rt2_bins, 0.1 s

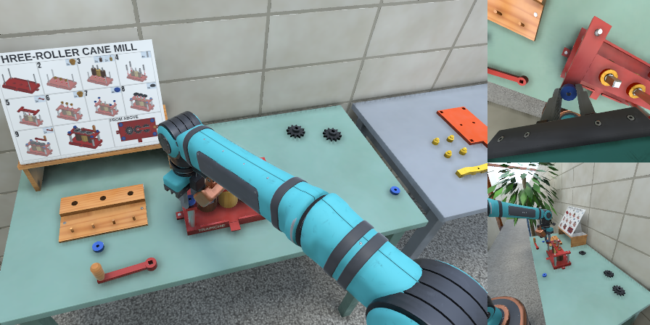R 636 9 138, 0 0 -100, 22 -97 0, 28. Camera 127 289 869, 51 -47 -72, -65 -76 4

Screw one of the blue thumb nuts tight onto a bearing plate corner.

0 128 128 128 128 128 149 167
